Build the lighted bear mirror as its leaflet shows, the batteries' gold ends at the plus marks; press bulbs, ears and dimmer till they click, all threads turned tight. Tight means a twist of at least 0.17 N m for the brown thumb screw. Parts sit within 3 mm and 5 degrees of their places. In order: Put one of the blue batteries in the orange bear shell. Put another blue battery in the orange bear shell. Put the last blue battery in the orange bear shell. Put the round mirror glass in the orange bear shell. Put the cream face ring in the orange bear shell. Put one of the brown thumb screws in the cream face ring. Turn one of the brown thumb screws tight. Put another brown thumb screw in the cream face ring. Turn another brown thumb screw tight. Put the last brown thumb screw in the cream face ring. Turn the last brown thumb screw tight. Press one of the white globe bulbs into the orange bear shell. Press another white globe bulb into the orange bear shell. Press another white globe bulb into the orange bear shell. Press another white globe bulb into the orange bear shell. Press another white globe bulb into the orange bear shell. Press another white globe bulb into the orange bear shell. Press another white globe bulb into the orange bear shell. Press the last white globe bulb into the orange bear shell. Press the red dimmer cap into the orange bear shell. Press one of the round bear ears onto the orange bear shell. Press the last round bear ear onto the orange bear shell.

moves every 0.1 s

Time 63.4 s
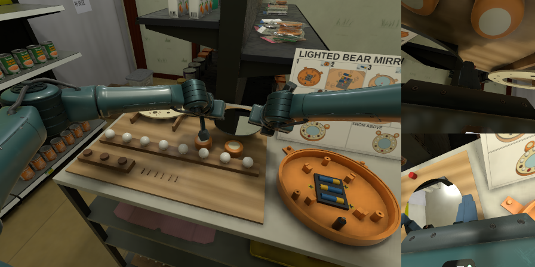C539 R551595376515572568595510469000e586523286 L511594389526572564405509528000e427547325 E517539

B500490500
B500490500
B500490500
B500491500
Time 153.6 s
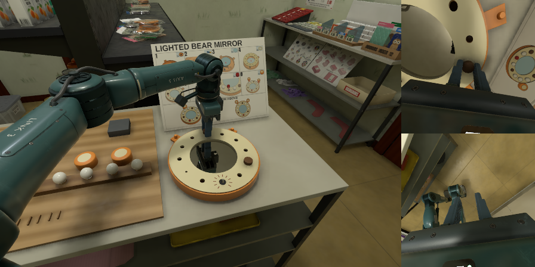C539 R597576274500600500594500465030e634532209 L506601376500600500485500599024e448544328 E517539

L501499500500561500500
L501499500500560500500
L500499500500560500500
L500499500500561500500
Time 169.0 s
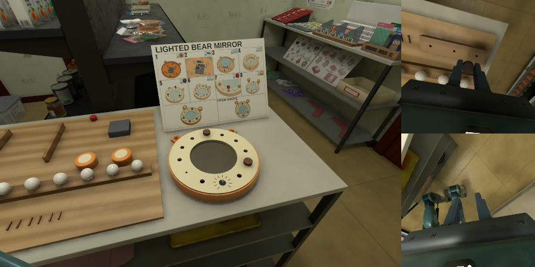C539 R597576274500600500594500465030e634532209 L356591295500600501403500475023e376541222 E517539

L554496528499489499500e493500520
L557499528500487499500e492502524
L557499527500486500500e492501528
L558499525500485500500e492499534
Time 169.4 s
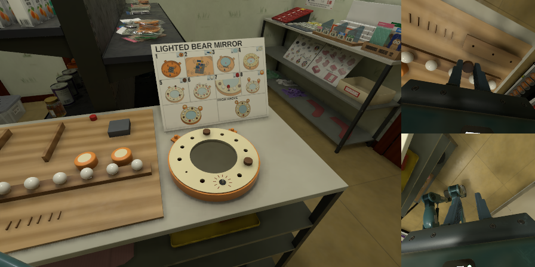C539 R597576274500600500594500465030e634532209 L380590307500600501409500458023e372541232 E517539

L558500524500484499500e493499538
L560500523500484499500e495499544
L560500522500484499500e498499549
L559499520500484500500e501499552
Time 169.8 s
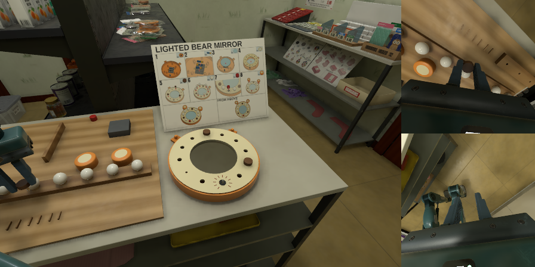C539 R597576274500600500594500465030e634532209 L405590317500600501422500438023e370541251 E517539

L560499519499483500500e506500556
L560500518500483499500
L560500517500484499500
L560499515500484500500
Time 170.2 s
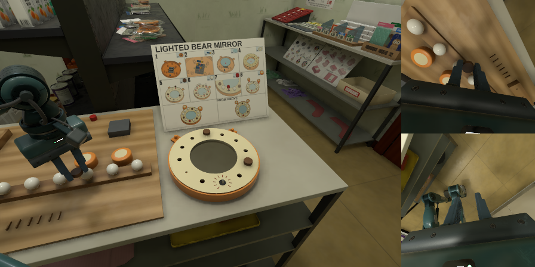C539 R597576274500600500594500465030e634532209 L428590324500600500436500423023e375540276 E517539

L561499514500483500500
L562500513500484500500
L562500512500485500500e539499554
L562499511500485499500e544498550
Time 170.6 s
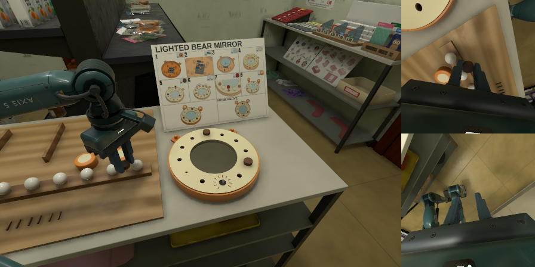C539 R597576274500600500594500465030e634532209 L458590331500600500459500409023e390541301 E517539

L563499510500486499500e548498545
L561501508500487500500e551500539
L557503507501488500500e550500532
L544509504501491500500e539502522
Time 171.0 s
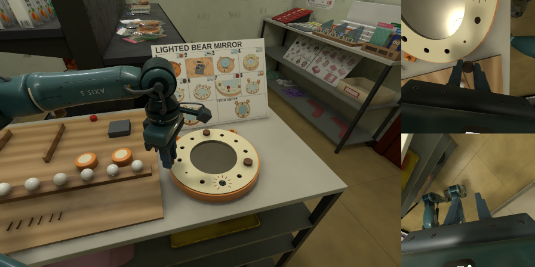C539 R597577274500600500594500465030e634532209 L485590335500600500477499403023e411541319 E517539

L528513502501495499500
L513510502
hold
hold
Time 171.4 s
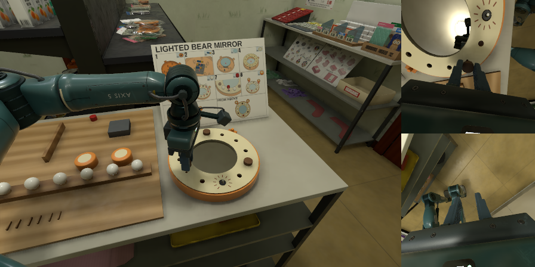C539 R597576274500600500594500465030e634532209 L492594335501600500482501402023e418542322 E517539

hold
L499503500
L499506501
L499507501
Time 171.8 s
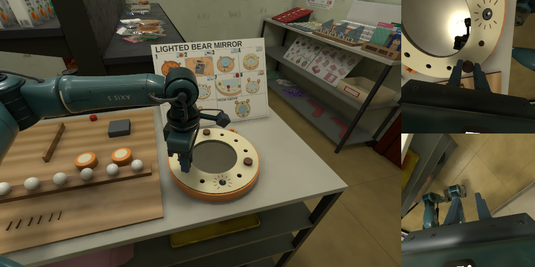C539 R597576274500600500594500465030e634532209 L492595336501600500482500402023e418542322 E517539

L499507500
L500506500
L500506500
L500505500
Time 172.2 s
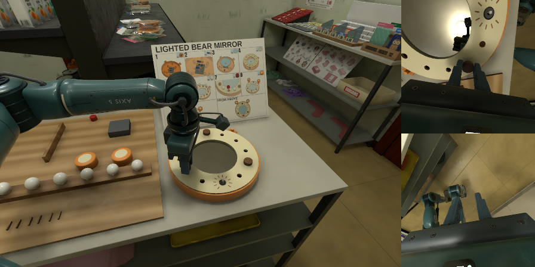C539 R597576274500600500594500465030e634532209 L492597336501600501482501402023e418543322 E517539

L500507500
L500509500
L500511500
L500512500
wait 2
